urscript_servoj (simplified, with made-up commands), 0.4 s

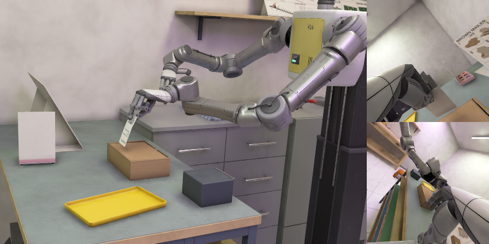R joints 15 58 -11 109 97 -61 -53, 583 -331 183, 23 23 -94, 28 92 29, 69, tips 12 8 134, 25 94 135, 6 94 135, -11 94 131. L joints 44 9 -50 71 -31 -66 80, 797 16 184, 56 11 -82, -80 -15 -58, 0, tips 17 -44 134, 19 -56 135, 7 -48 68, -11 -47 60. Torso joints 860. Base. Camera 1092 1533 522, -30 -93 -22, -96 29 6
right: servoj([0.2627, 1.0177, -0.1914, 1.8948, 1.6954, -1.0588, -0.9328])
right: rq_move(85)
right: set_thumb([0.012, 0.008, 0.134])
right: set_index([0.025, 0.094, 0.135])
right: set_middle([0.006, 0.094, 0.135])
right: set_ring([-0.011, 0.094, 0.131])
left: servoj([0.7653, 0.1514, -0.8702, 1.2359, -0.5394, -1.1572, 1.3943])
left: rq_move(255)
left: set_thumb([0.017, -0.044, 0.134])
left: set_index([0.019, -0.056, 0.135])
left: set_middle([0.007, -0.048, 0.068])
left: set_ring([-0.011, -0.047, 0.060])
set_torso([0.860])
set_base([0.000, 0.000, 0.0000])

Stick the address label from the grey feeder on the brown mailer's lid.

right: set_thumb([0.012, 0.009, 0.134])
right: set_index([0.025, 0.093, 0.135])
right: set_middle([0.006, 0.093, 0.135])
left: servoj([0.7559, 0.1413, -0.8793, 1.1820, -0.5599, -1.1155, 1.4313])
left: rq_move(254)
left: set_thumb([0.016, -0.053, 0.131])
left: set_index([0.020, -0.046, 0.131])
left: set_ring([-0.011, -0.046, 0.060])
set_base([0.000, 0.000, -0.0001])
